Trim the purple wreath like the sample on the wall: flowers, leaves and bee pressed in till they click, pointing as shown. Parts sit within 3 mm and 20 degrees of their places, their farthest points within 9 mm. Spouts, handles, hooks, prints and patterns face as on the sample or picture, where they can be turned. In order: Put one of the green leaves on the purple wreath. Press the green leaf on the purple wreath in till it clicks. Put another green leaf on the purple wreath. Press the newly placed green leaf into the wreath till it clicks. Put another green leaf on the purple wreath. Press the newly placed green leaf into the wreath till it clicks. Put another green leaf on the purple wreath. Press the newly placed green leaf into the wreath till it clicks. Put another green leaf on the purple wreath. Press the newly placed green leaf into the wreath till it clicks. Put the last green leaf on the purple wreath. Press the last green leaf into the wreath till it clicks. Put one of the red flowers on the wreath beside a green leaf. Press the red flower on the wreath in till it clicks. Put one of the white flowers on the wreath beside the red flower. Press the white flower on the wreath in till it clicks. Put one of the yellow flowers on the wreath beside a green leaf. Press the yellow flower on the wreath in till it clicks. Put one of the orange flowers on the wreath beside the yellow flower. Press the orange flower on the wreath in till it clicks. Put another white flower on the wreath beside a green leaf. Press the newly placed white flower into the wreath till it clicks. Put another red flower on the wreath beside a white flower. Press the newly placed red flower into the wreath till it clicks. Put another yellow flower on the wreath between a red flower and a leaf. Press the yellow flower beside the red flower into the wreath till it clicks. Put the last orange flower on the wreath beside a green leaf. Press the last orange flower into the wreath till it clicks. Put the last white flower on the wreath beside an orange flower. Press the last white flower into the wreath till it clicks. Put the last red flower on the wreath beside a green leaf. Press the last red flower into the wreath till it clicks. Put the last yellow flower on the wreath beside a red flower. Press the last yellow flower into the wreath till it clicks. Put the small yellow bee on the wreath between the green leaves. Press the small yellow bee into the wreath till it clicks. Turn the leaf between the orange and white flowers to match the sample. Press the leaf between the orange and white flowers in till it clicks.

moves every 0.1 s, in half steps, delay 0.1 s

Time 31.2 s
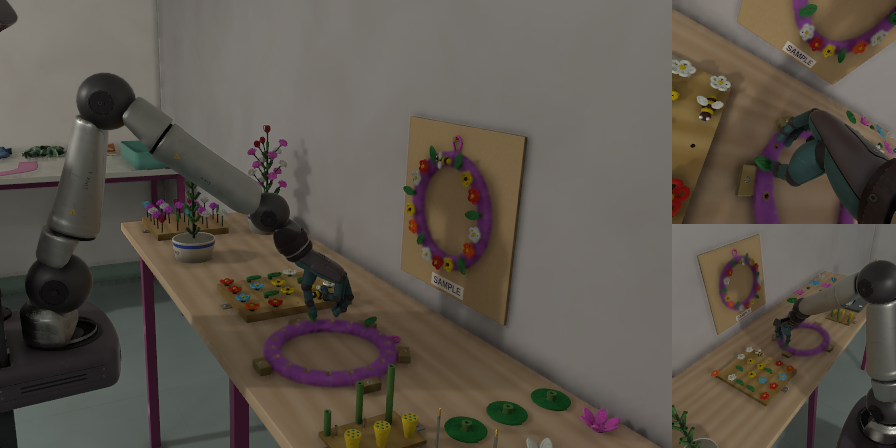C516 R499630549500600500599500515030t515524624i524569625m507569625r490540566l479539560e400528533

hold
Rt500502501
Rt500503501
hold
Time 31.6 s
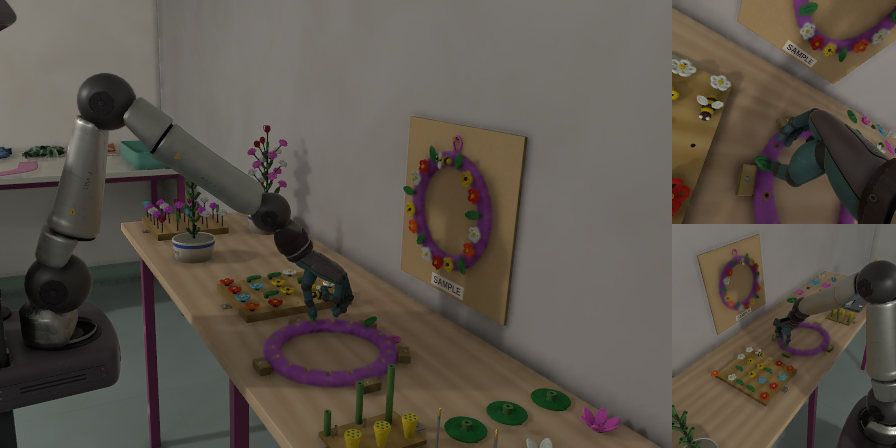C516 R499630549499600501599501515030t515524624i524569625m507569625r490540566l479539560e401528533

R496528500
R496512500
R498496500t500503500
R498480500
R498466500
R492456508500492496500
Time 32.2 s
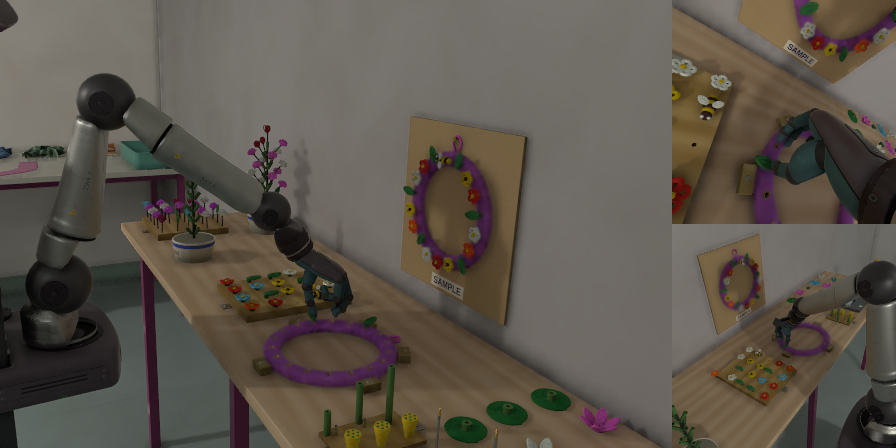C516 R499629549498600500599502515028t515526625i524569625m507569625r490540566l479539560e400528533

R484458518500482498500t500499500
R473468531500466498500
R463474543500454500500
R455482557500442500500t500499500
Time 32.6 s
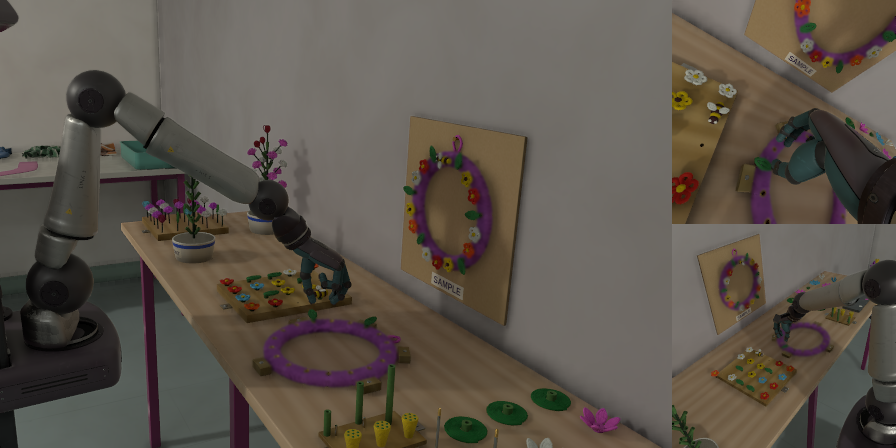C516 R497624550500600500598500520027t515527625i524569625m507569625r490540566l479539560e395527531

R447486565500434500500
R445492571500428500500
R443496573502426500500
R441498575502424500500
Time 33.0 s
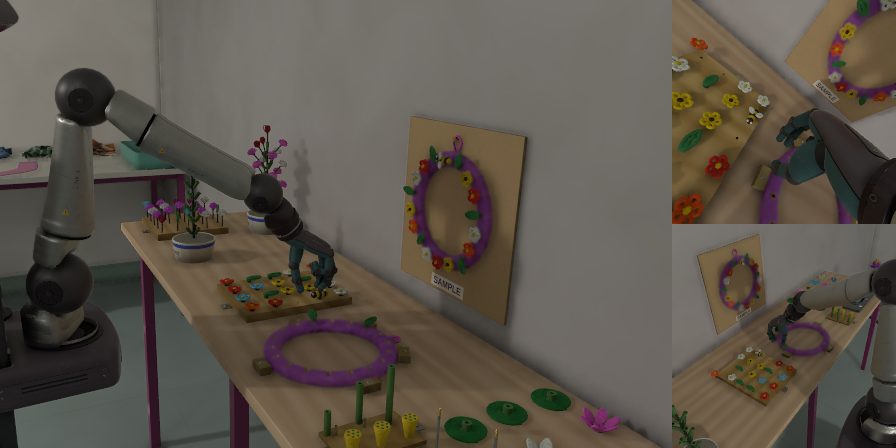C516 R490621560500600499585501553028t515525625i524569625m507569625r490540566l479539560e393526528

R441500575502424500500
R441498575502424500500
R443500575500424500500
R443498573500424500500
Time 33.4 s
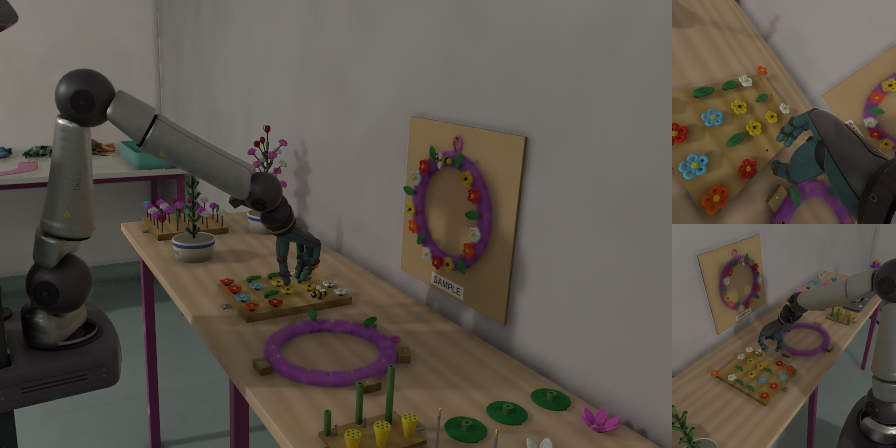C516 R480621572500600500557500582028t515525625i524569625m507569625r490540566l479539560e394526526

R441500573500424500500
R441500573502424500500
R441500573502426500500
R443504573502426500500e552516501
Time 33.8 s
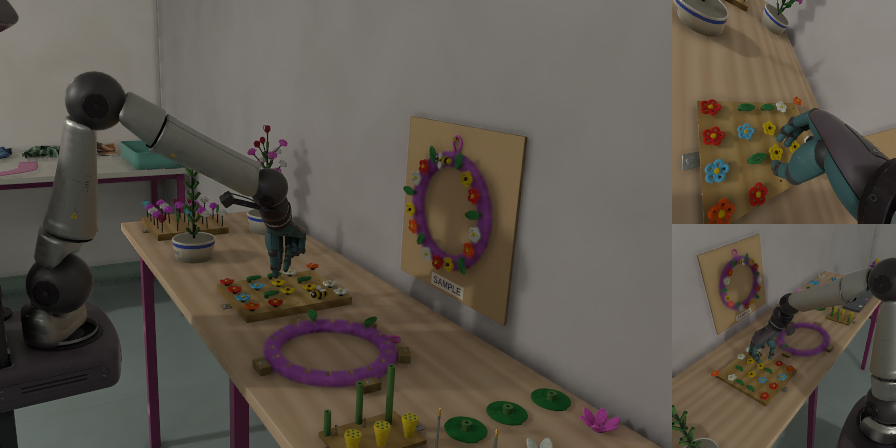C516 R471621584500600499519501598028t515525625i524569625m507569625r490540566l479539560e398527526

R443506573500426500500e556520505
R445508569500430502500
R451510561500438502500
R459512549500450502500
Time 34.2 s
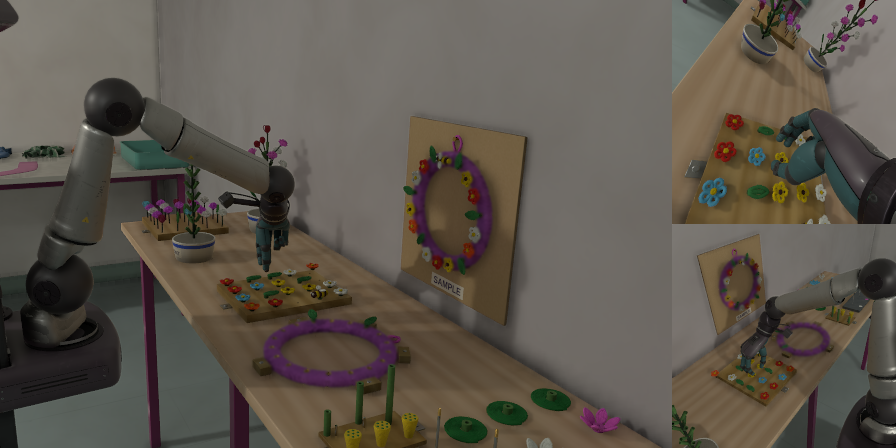C516 R463622596500600500479500598028t515525625i524569625m507569625r490540566l479539560e406530526

R469512537502460500500
R480510522
hold
R494502502500496500500
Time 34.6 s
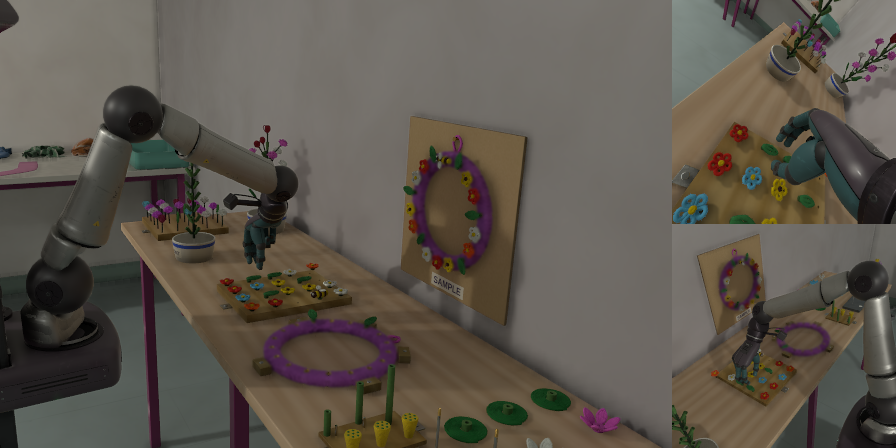C516 R457624603500600500456500590028t515525625i524569625m507569625r490540566l479539560e413533529

R498500500
hold
hold
hold
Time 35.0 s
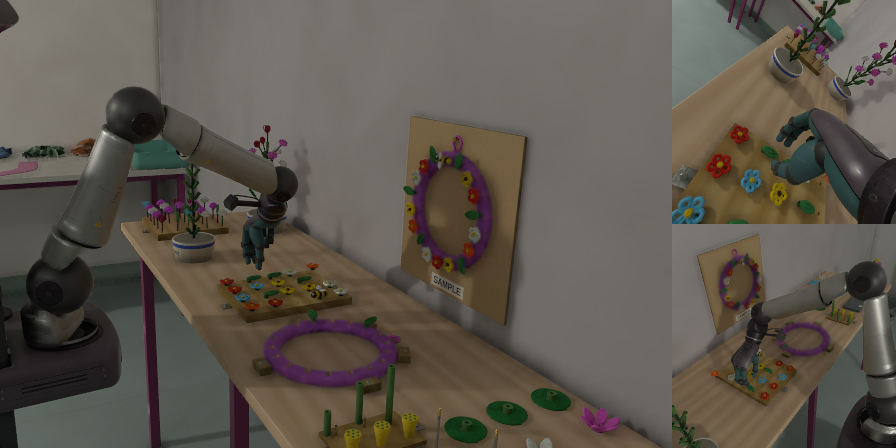C516 R457624603500600500454500589028t515525625i524569625m507569625r490540566l479539560e413533529

hold
R494516502
R490536506
R490550506
R492552504t500506500i500494500m500495500
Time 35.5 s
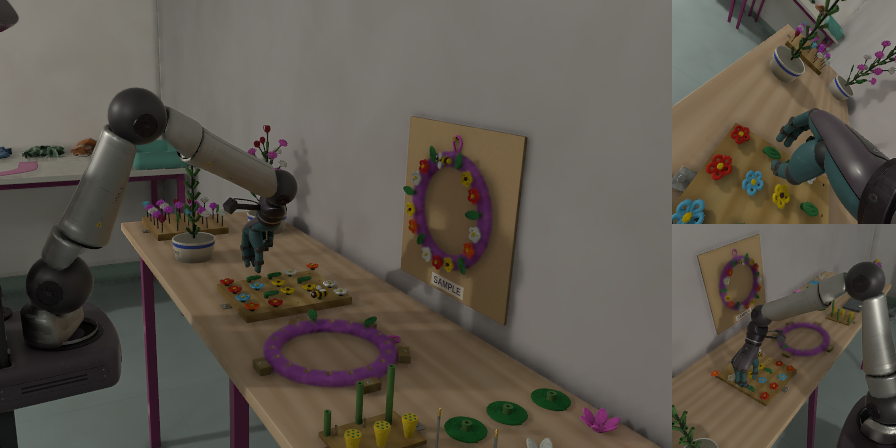C516 R456627604500600500454500589028t515525625i524569625m507569625r490540566l479539560e414533529

R496538502
R498524500i500494500m500495500
Rt500505500i500494500m500495500
R498504498t500505500i500494500m500495500
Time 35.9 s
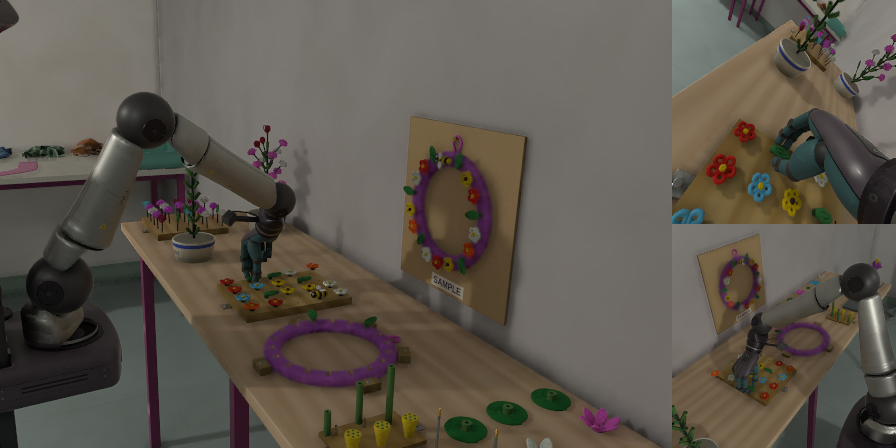C516 R455633605500600500454500589017t515531625i524562626m507563625r490540566l479539560e417535530

Rt500500499i500496500m500499500
Rt501506498i499497499m499498499r500500499
Rt502513496i498495498m499495498r500500497l500500498
R500500498t502517495i498493497m499493497
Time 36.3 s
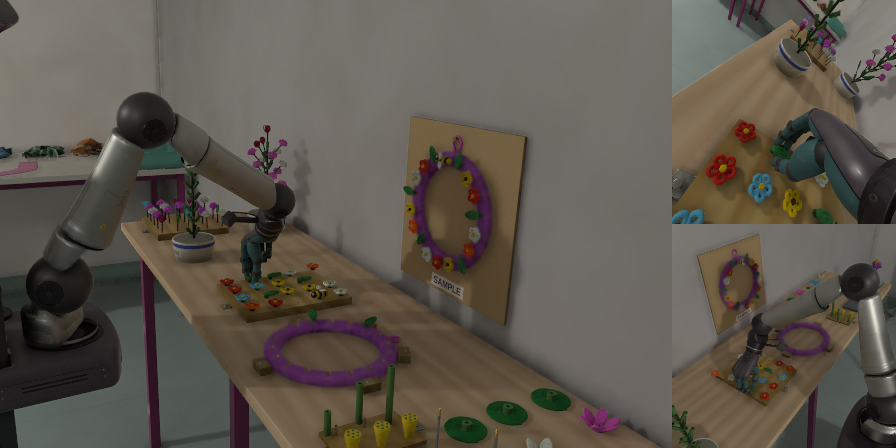C516 R455633605500600500454500589014t515531624i524560626m506562625r490540566l479539560e418535530

Rm500493497r500500497l501500497
R500498498t502516495i499492497m500492497r500500497
R500490498l501501497
R500480498t501516495r500500497
R498466498
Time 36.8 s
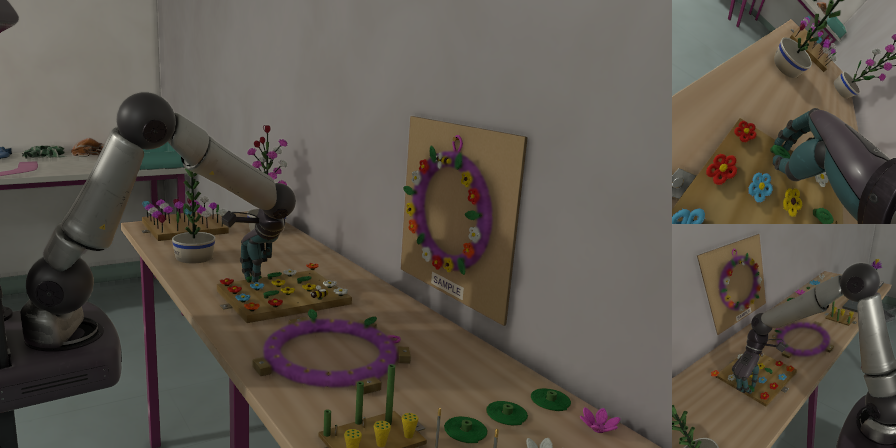C516 R455633605500600500454500589013t515533624i524560625m506561625r490540562l479539556e418535530

R500456496r500501497l500500498
R506448484500504500500
R515444468500508500500
R525448442500516500500r500501498l500501498
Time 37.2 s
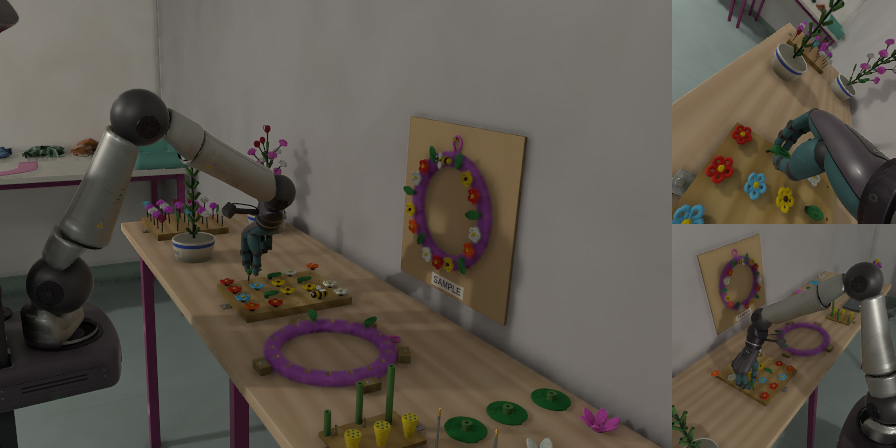C516 R455629604500600500454500589013t515533624i524560625m506561625r490540559l479540554e414534529

R534456421500520500500
R542468397500526500500
R546478383500530500500r499501499l500501499
R547486371500532500500
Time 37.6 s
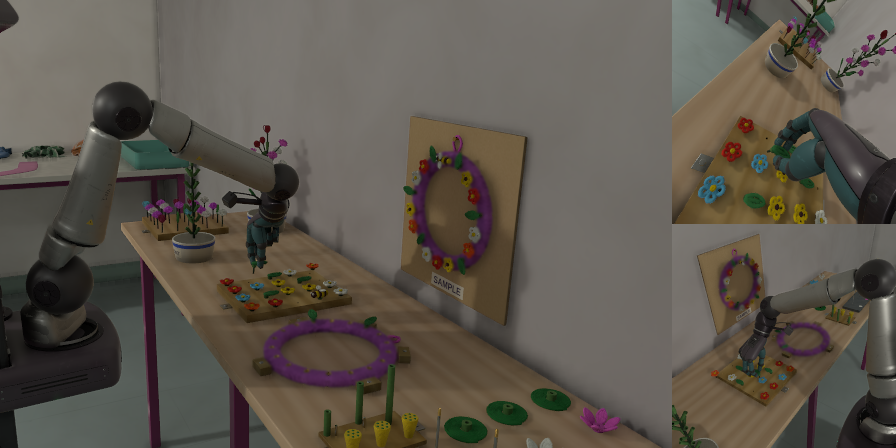C516 R460620594500600500463500593013t515533624i524560625m506561625r490541557l478541551e408531525

R547492367500534500500
R543496363500534500500
R541500363500534500500
R537502361500534500500
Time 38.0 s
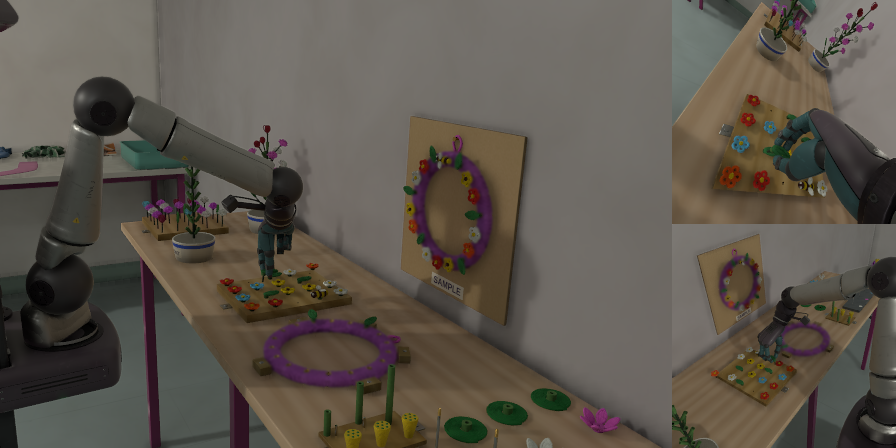C516 R468619574500600500481500598013t515533624i524560625m506561625r490542556l478542551e402529521

R535502361500532500500
R531504359498532500500
R527510358498532500500
R523514366498532500500
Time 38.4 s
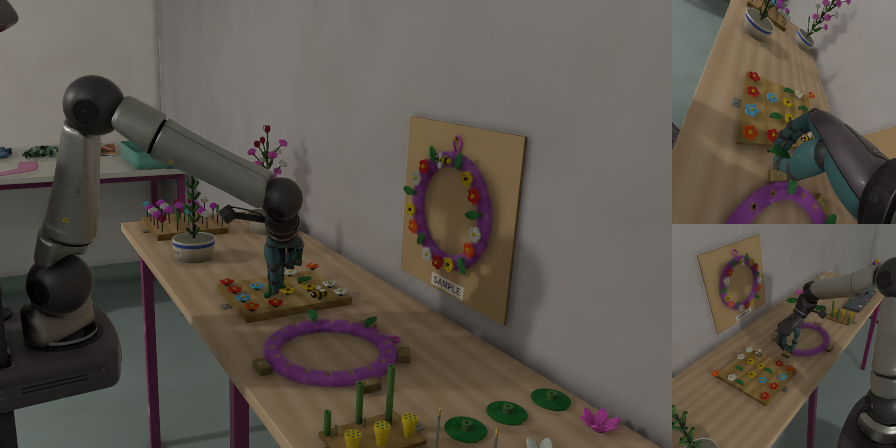C516 R474619552500600501498499600013t515533624i524560625m506561625r490542556l478542551e400528517

R518518378500528500500
R514520400500524500500
R510522422500518500500
R505518452
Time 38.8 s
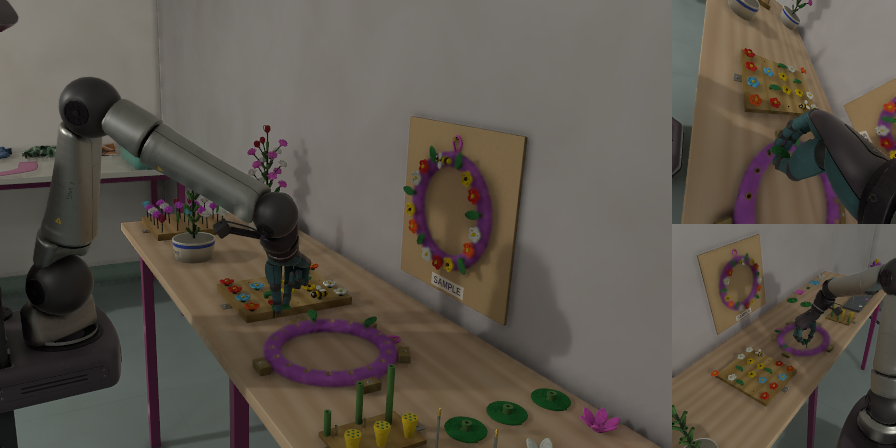C516 R477622532500600500514500599013t515533624i524560625m506561625r490542556l478542551e400529514

hold
hold
R498500498
hold
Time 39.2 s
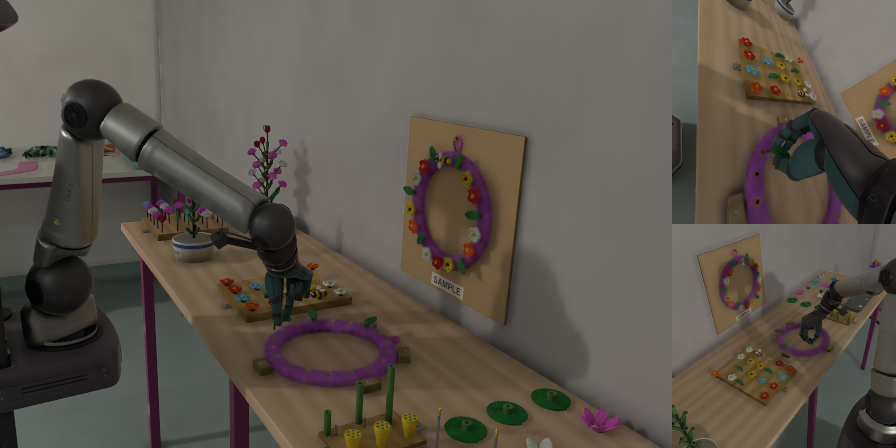C516 R478624526500600500519500598013t515533624i524560625m506561625r490542556l478542551e401529512

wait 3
R498500502
hold
hold
R498498502
hold
hold
R500508504500490500500
R500518506500480500500
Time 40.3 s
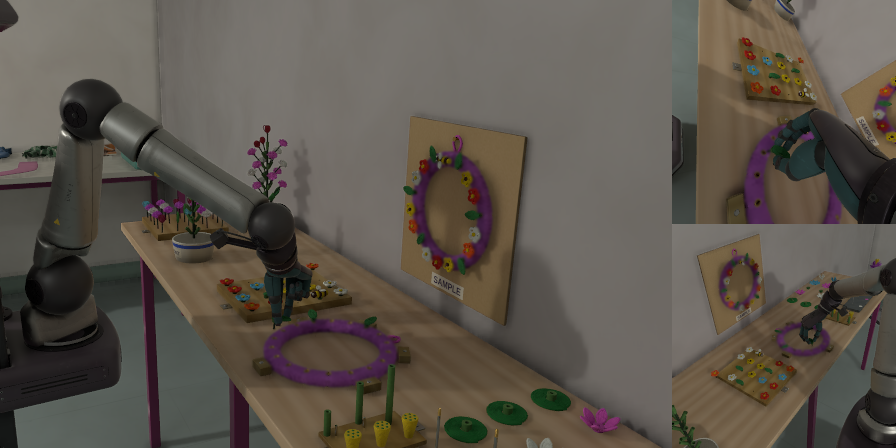C516 R478624526500600500519500598013t515533624i524560625m506561625r490542556l478542551e401529512

R502524506500480500500
R500526504
R498524502
R498522500
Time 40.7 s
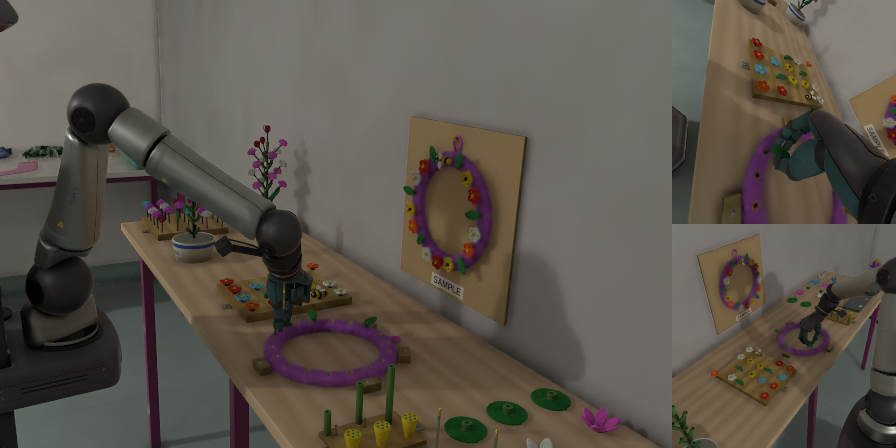C516 R478628527500600500510500600013t515533624i524560625m506561625r490542556l478542551e404531511

R498516500
hold
hold
hold
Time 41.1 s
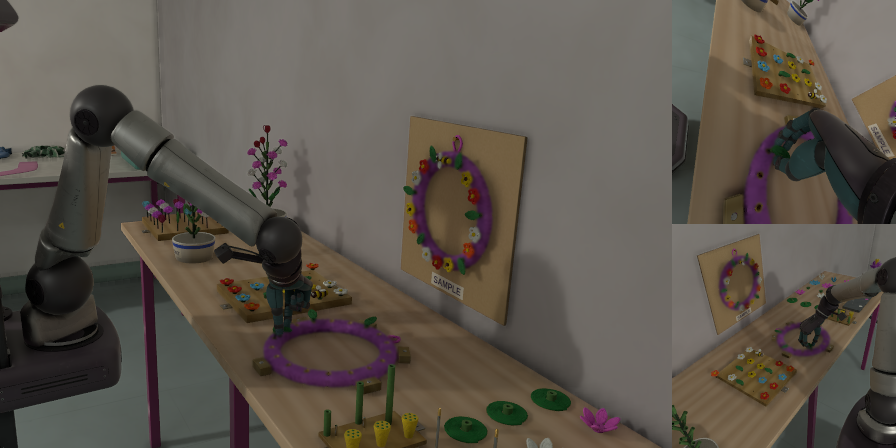C516 R478630527500600500510500600013t515533624i524560625m506561625r490542556l478542551e406532510

hold
R498504500
R498508500t502512497i498494498m500494497r500501500
R498510500t500504499i499498499m500498499
R500510500t500499500i500501500m500501500r500499500
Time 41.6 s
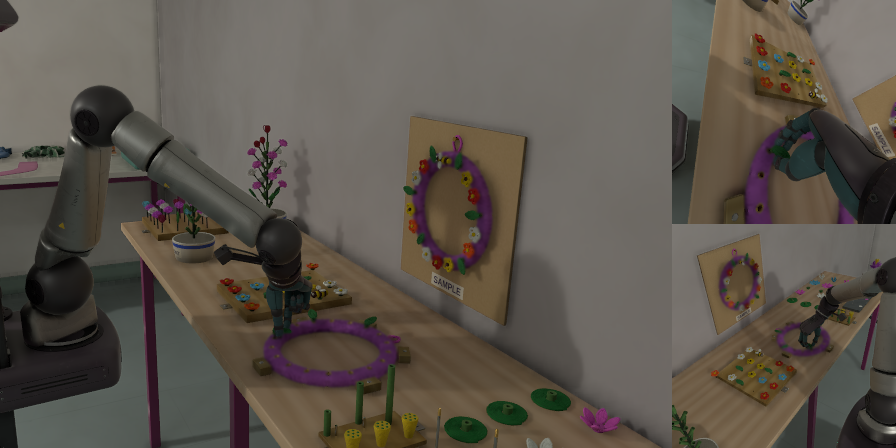C516 R478631527500600500510500600013t515532624i524560625m506561625r490542556l478542551e406532510

Rt500497500i501503500m500503500r500499500
Rt500495500i501505500m500505500
R498496500t500493500i500508500m500507500r500499504l500498504
R498490500t500495500m500504500l500499503
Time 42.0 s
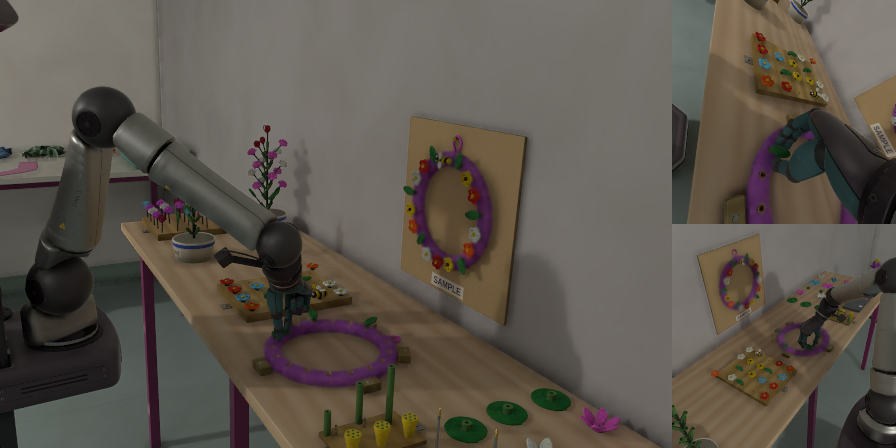C516 R478632527500600500510500600021t514528625i525564625m506565625r490542556l478542551e407532509

R498480500t500498500i499503500r500499507l501498506
R498474502l501500503
R492476514r500500504l500500503
R487482530l500500502
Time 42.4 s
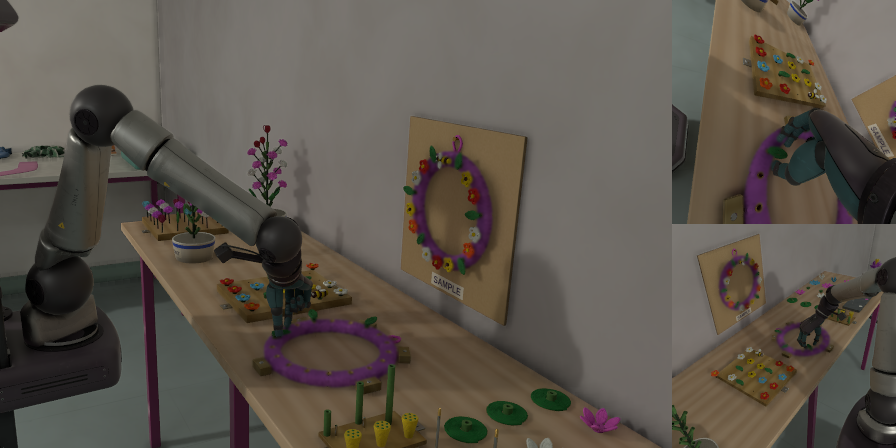C516 R478629528500600500510500600028t514525625i524568625m506568625r490540563l479540557e406531510

R485494534r500500502
R487502528r500500502
R492514518l501500501
R496522508
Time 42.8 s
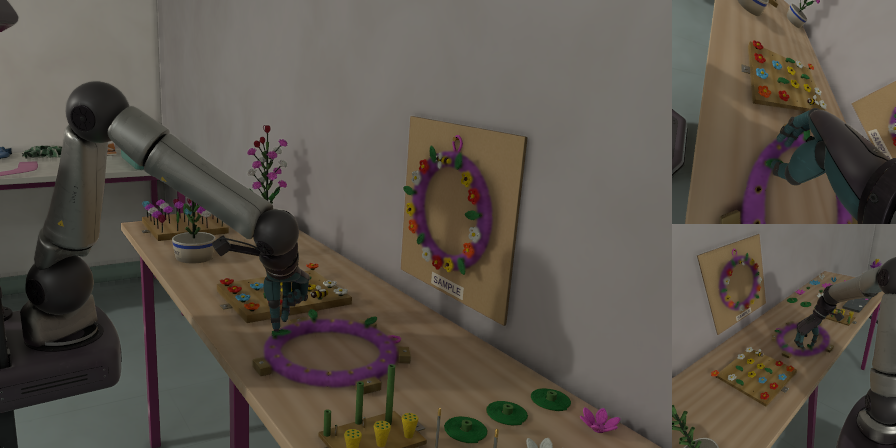C516 R477628532500600500510500600028t514525625i524568625m506568625r490540565l478540558e404530512

R498528504
R498532500t501501500l500499501
hold
R498530500
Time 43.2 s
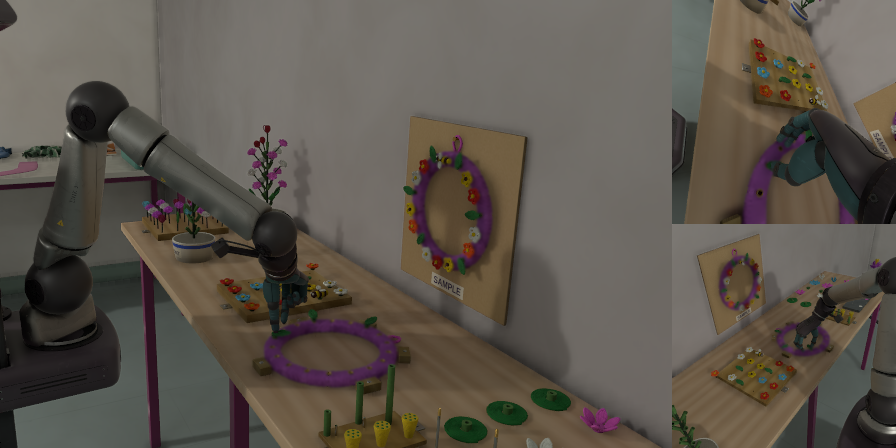C516 R476630533501600499510501599028t515525624i524568625m506568625r490540566l479539559e404530512

hold
hold
R498510502
R498492502
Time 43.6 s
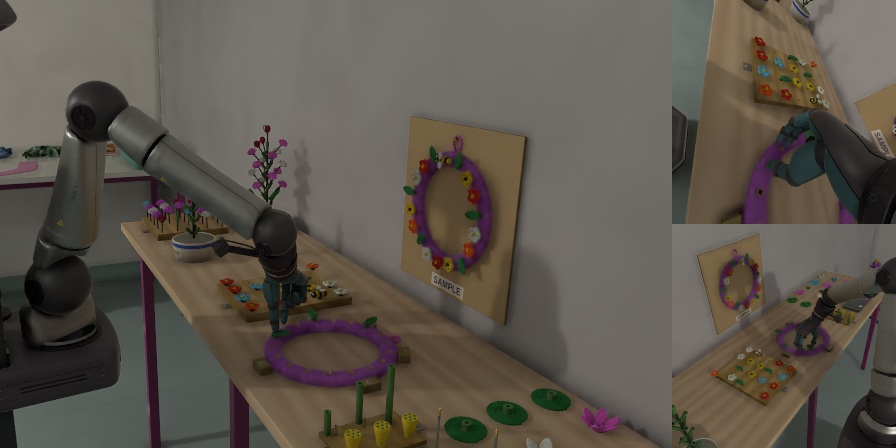C516 R476630532501600498510502599028t515525624i524568625m506568625r490540566l479539560e404530512

R498478502
R500464502t501501501
R498456514504496500500
R495460532502492500500
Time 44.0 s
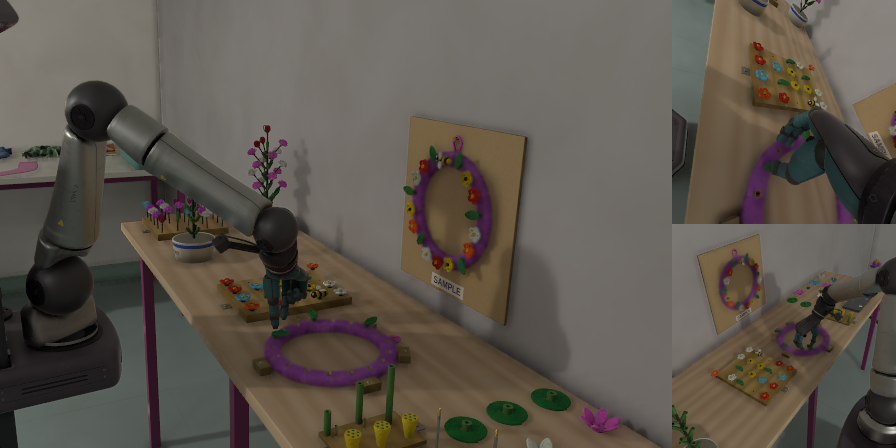C516 R476627533500600499510501600028t515526625i524568625m506568625r490540566l479539560e403530513

R493468560500486500500t500500499
R490476582500482500500
R488482604500478500500
R486488620500476500500
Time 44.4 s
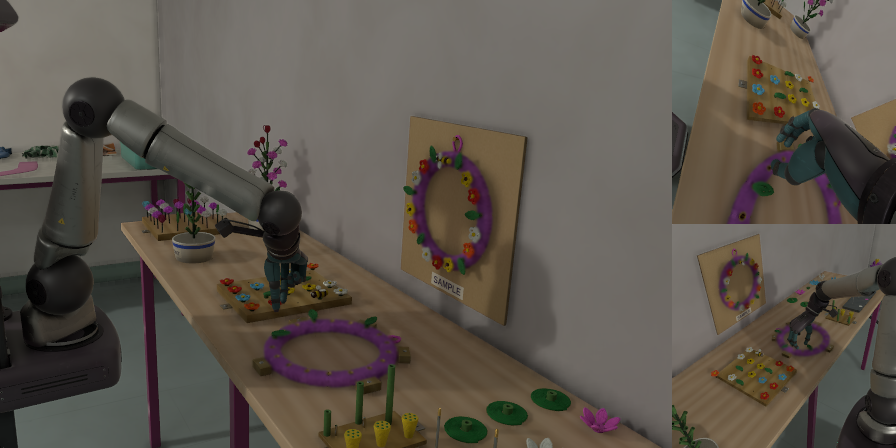C516 R475622540500600500504500600027t515526624i524568625m506568625r490540566l479539560e401529515

R485492630500472500500
R485496634500472500500
R485498634502472500500
R485500634502472500500
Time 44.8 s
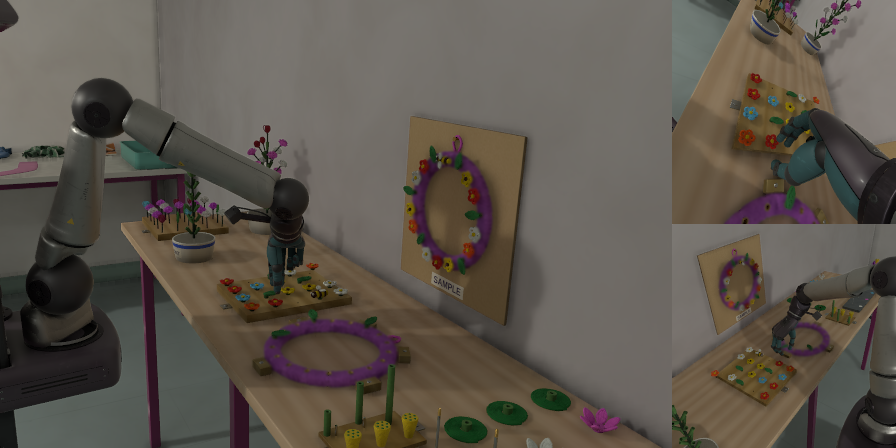C516 R473621562500600499488501599028t515526624i524568625m506568625r490540566l479539560e403529518

R485500634502472500500
R483500636500470498500
R483502636500470498500
R483504634502472498500
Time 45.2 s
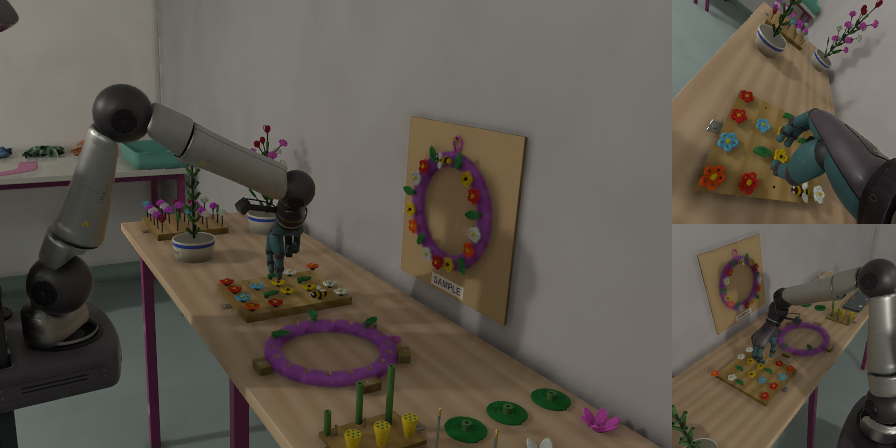C516 R471621583500600499472500596028t515526624i524568625m506568625r490540566l479539560e410532522

R486508624502474500500
R488510612502476500500
R490512590500480500500
R491512570500484500500
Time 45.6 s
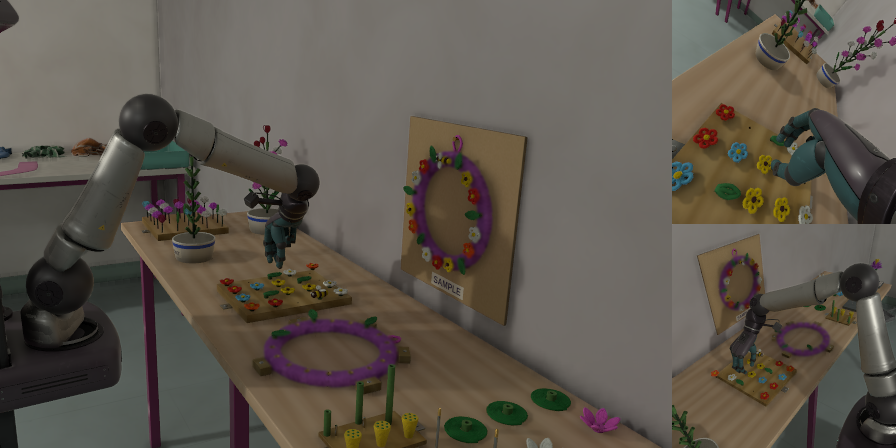C516 R469622603500600500459500591028t515526624i524568625m506568625r490540566l479539560e419536529

R493510542
hold
R498502506
hold
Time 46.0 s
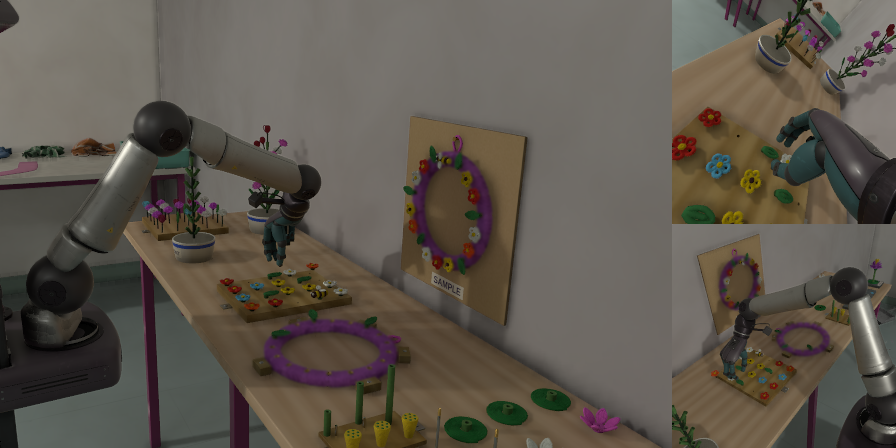C516 R469624610500600499454500589028t515526624i524568625m506568625r490540566l479539560e423539533

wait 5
R500498496
hold
hold
hold
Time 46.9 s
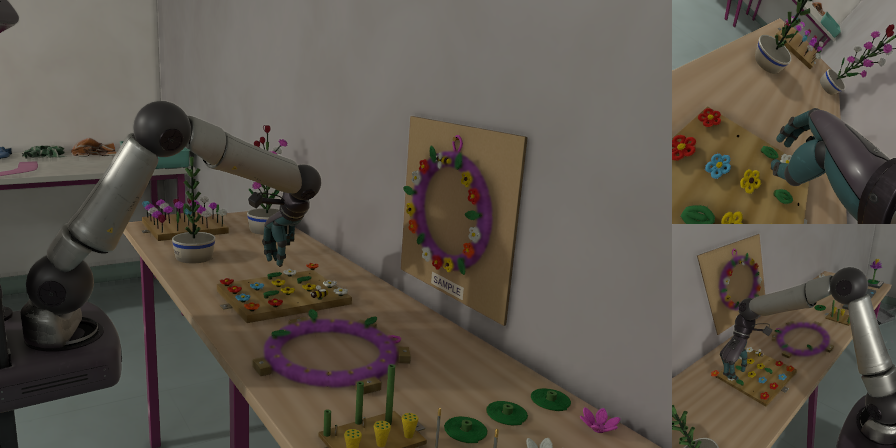C516 R469624610500600500454500589028t515526624i524568625m506568625r490540566l479539560e423539533

hold
R494518502
R490536506500502500500
R490552506
R494552504t500504500i500495500m500495500
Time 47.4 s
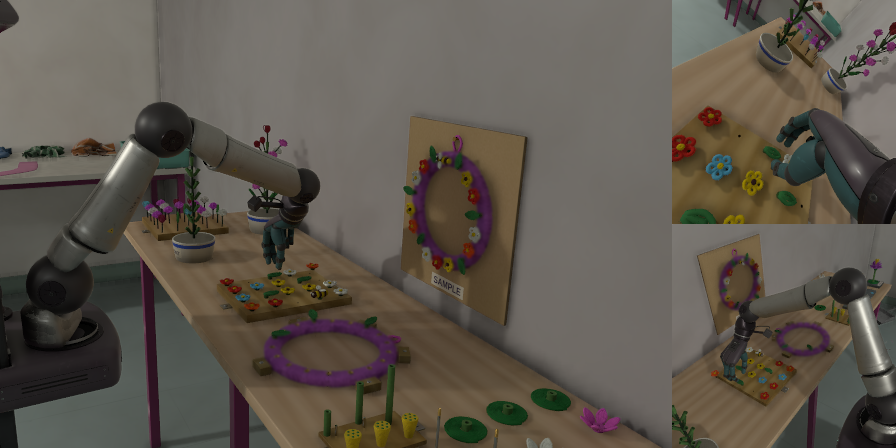C516 R468627610500600500454500589028t515526624i524568625m506568625r490540566l479539560e424539533

R496540502
R496524500i500495500m500495500
R498510500t500503500i500495500m500495500
Rt500503500i500495500m500495500
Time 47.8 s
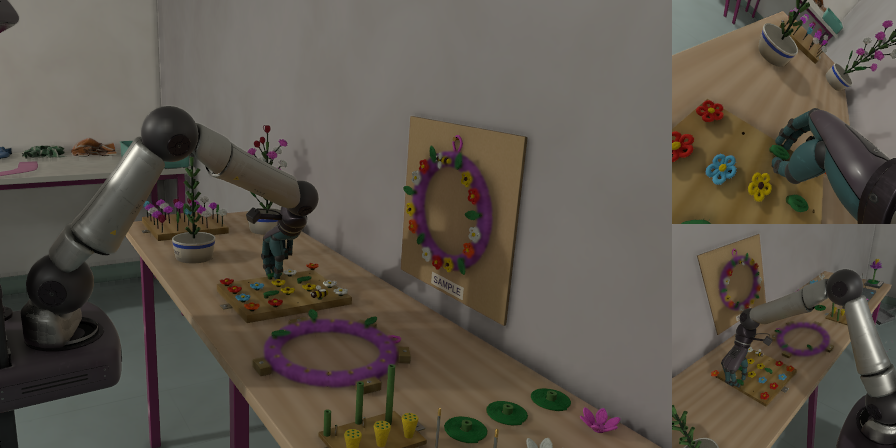C516 R467633611500600500455500589019t515529624i524563625m506563625r490540566l479539560e426541534

Ri500495500m500495500
Rt500499500i500498500m500499500
Rt500505499i499497499m500497499r500500499l500501499
Rt501512497i499495498m500495497r500500497l501500497
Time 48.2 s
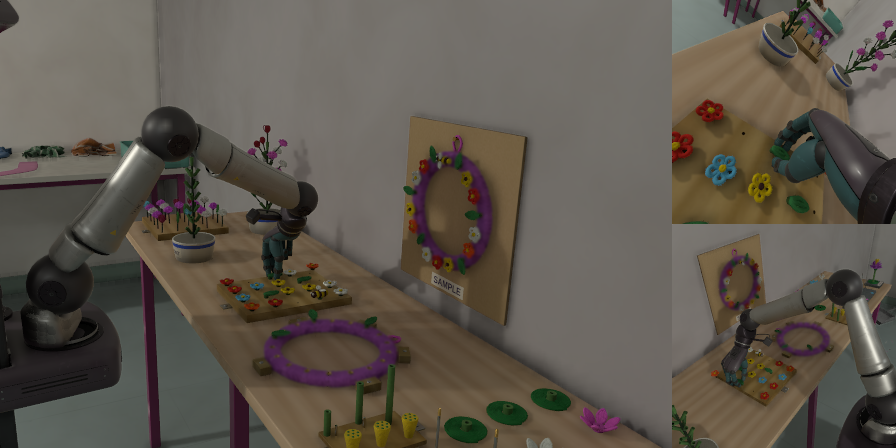C516 R467633611500600500455500589016t515529624i524560626m506560626r490540566l478539560e427541534

Rt501516495i499493497m500493496
Rr500500497l501501497
R498490498t501515495i499492497m499492497r500500497l501501497
R498480498
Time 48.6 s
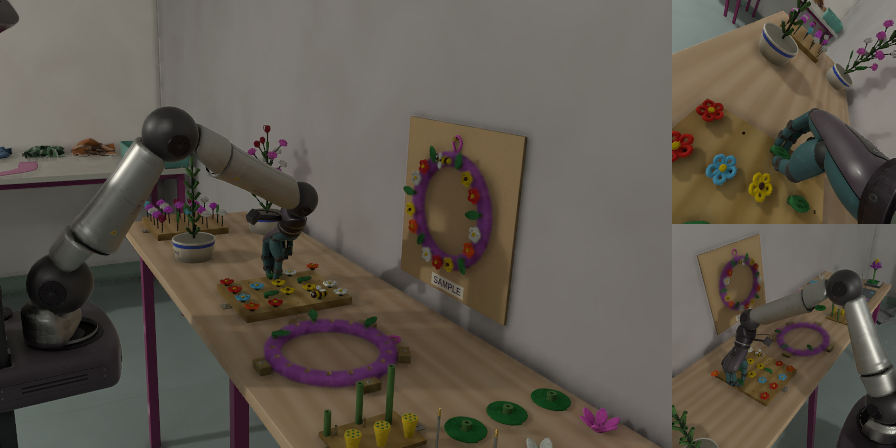C516 R467634611500600500455500589013t516532624i524559625m507560625r490540563l479540556e427541534

R498466498r500500497l500500498
R500454496500502500500r500500497l500500498
R502446484500510500500
R507442466500520500500r500501497l500501498
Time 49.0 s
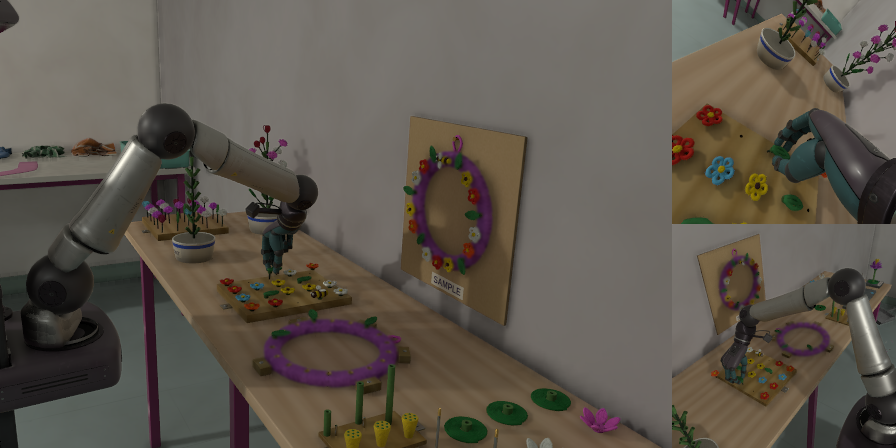C516 R467629611500600500455500589013t516532624i524559625m506560625r490540559l479540553e425540534

R511448440500534500500
R516456418500548500500
R520468396500560500500
R522478380500570500500r500501499l500501499
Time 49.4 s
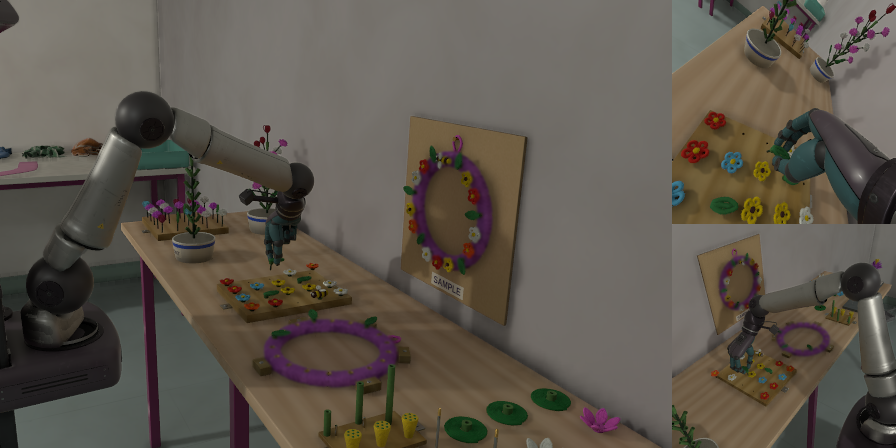C516 R469622604500600500469500595013t516532624i524559625m506560625r490541557l478541552e417535530

R525486370500576500500
R525492366500578500500
R525496366500578500500r499501499
R525498366500578500500
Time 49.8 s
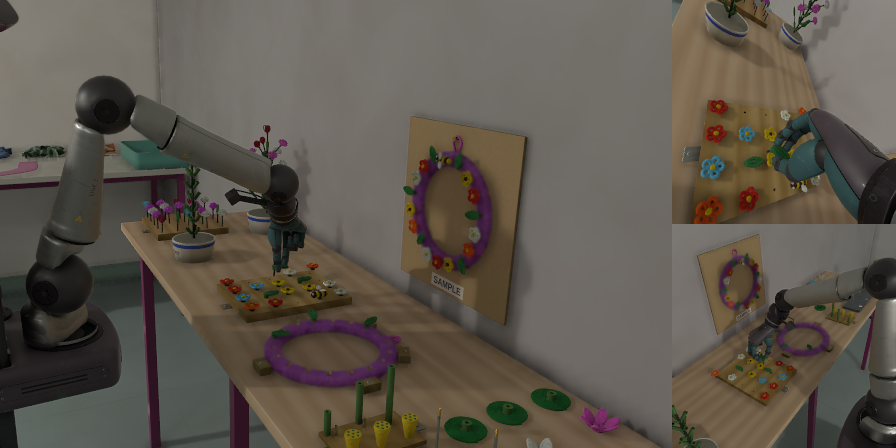C516 R473619585500600500507500600013t516532624i524559625m506560625r490542556l478542551e402529524

R525500366500578498500
R527500364500578498500
R527500364498578498500
R527498366500578500500
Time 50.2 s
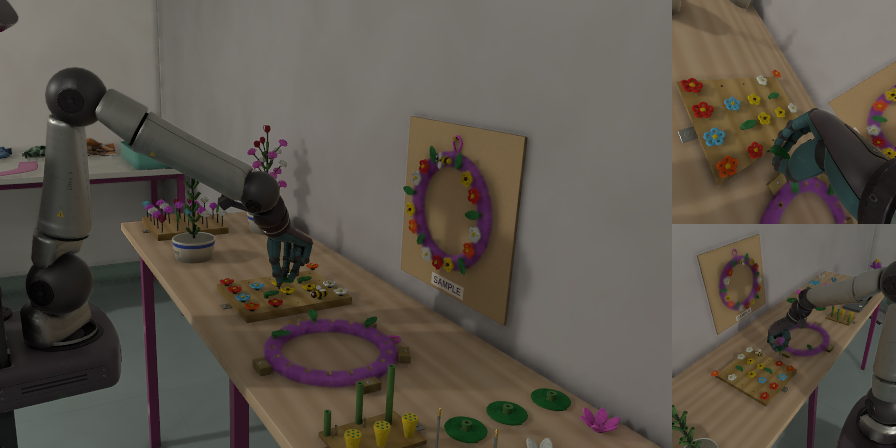C516 R477619561500600500552500585013t516532624i524559625m506560625r489542556l478542551e391526524

R525498366500578500500
R525498366500578500500
R525500366498578500500
R525500366498578500500
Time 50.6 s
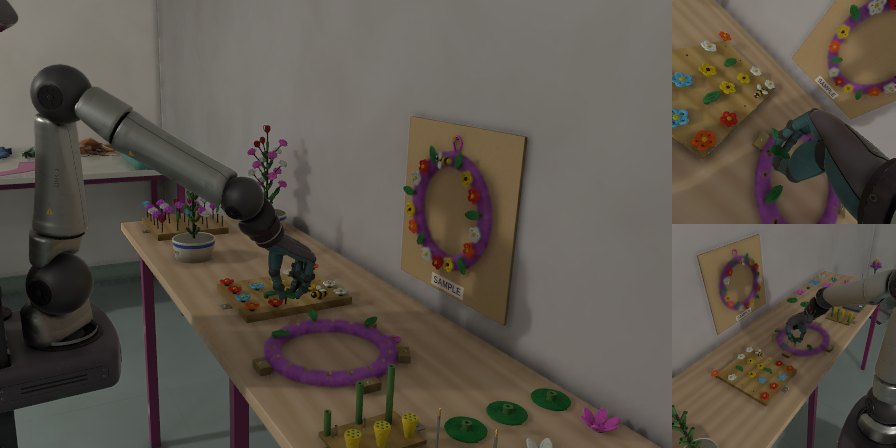C516 R482619541500600501583500556013t516532624i524559625m506560625r489542556l478542551e384525525

R525500366498578500500
R525500366500578500500
R527504366500578500500
R527510368498576500500
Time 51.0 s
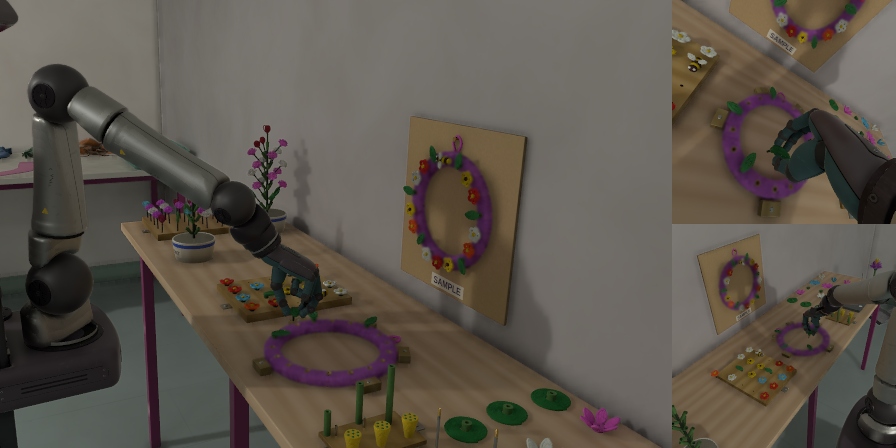C516 R486619520500600501599500517013t516532624i524559625m506560625r489542556l478542551e383524525

R524514376498572500500
R522518388498566498500
R518522410498554498500
R513524430498540500500
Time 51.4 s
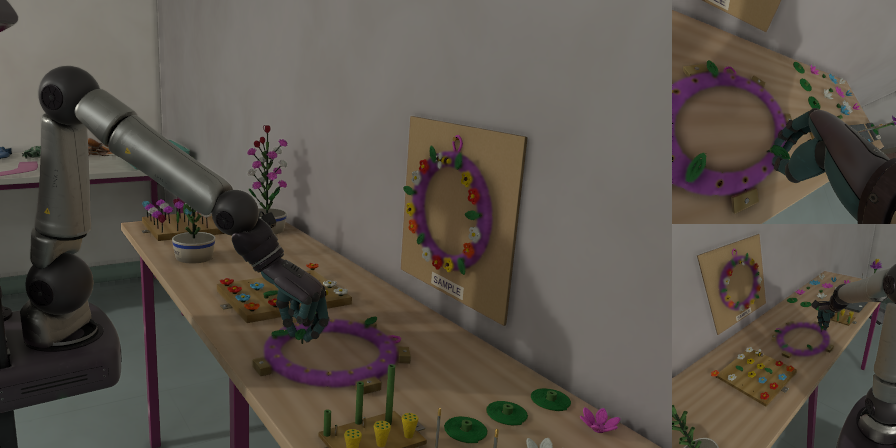C516 R489621501500600501598500478013t516532624i524559625m506560625r489542556l478542551e388525524

R509516456498526500500
hold
hold
hold
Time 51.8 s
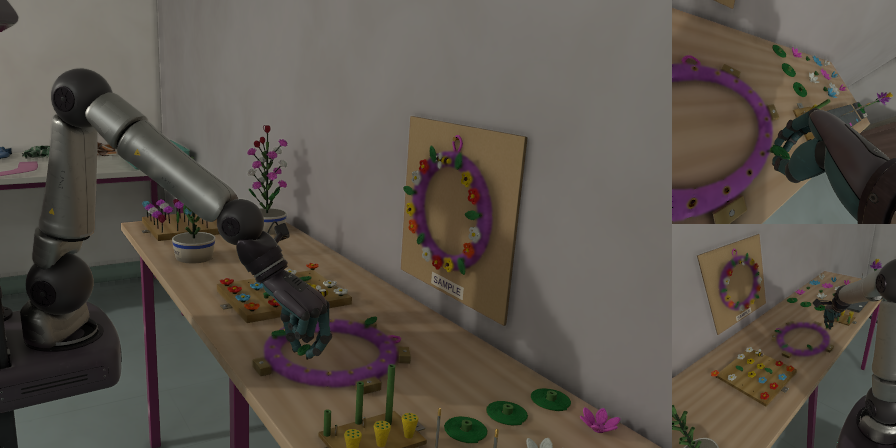C516 R491624494500600500593500464013t516532624i524559625m506560625r489542556l478542551e393526524

hold
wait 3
R498502502
hold
hold
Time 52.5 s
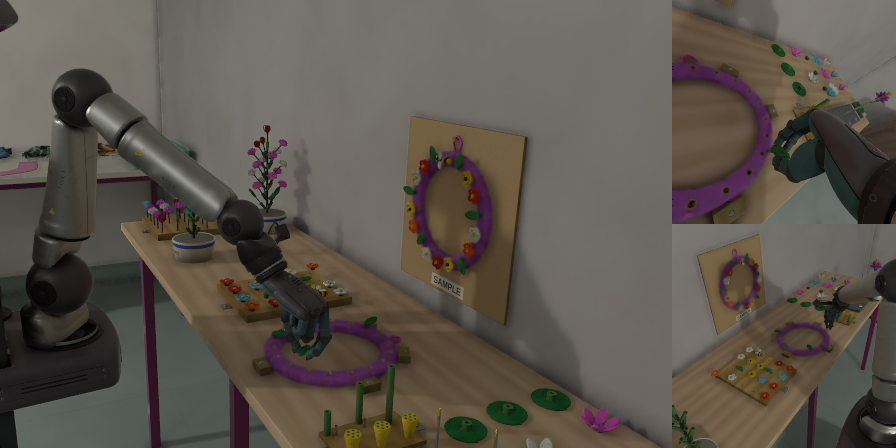C516 R491624494500600500593500464013t516532624i524559625m506560625r489542556l478542551e393526525

hold
hold
R500508500502488500500
R502516500500478500500
R502524498500478500500
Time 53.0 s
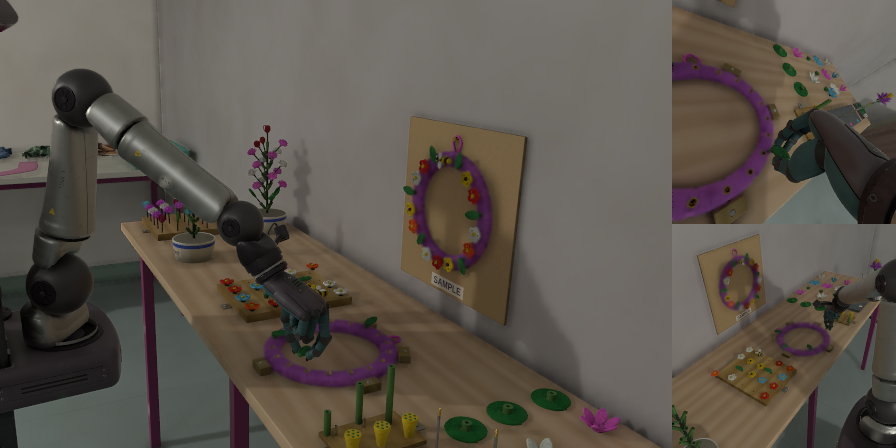C516 R491624494500600500594500465013t516532624i524559625m506560625r489542556l478542551e393526524

R500524498
R500524498
R498522500
hold
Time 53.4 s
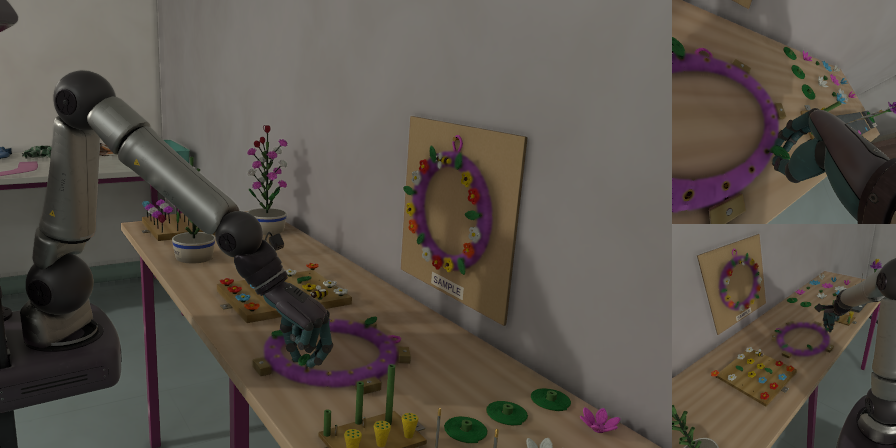C516 R491629494500600500597500474013t516532624i524559625m506560625r489542556l478542551e395527521

R498508500
hold
hold
hold
